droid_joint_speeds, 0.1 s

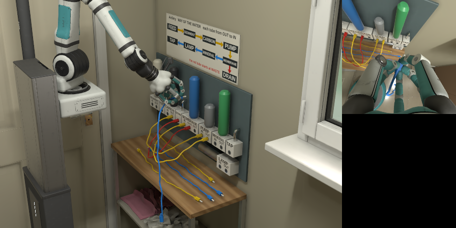R joints 57 -1 144 81 33 6, 402 -280 1280, 70 -8 -71, -51 -75 -42, 9, tips 0 -10 140, 18 -6 145, 6 10 142, -9 13 144, -13 -7 143. Torso joints 935. Base. Camera -578 -1834 1956, 48 79 -38, 85 -52 -1

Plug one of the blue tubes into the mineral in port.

[0.13, -0.39, -0.21, -0.86, 0.47, -0.06, 0.90, 0.000, 0.000, 0.000, 0.000, 0.000, 0.000, 0.000, 0.000, 0.000, 0.000, 0.000, 0.000, 0.000, 0.000, 0.000, -0.001, 0.000, 0.000, 0.00]
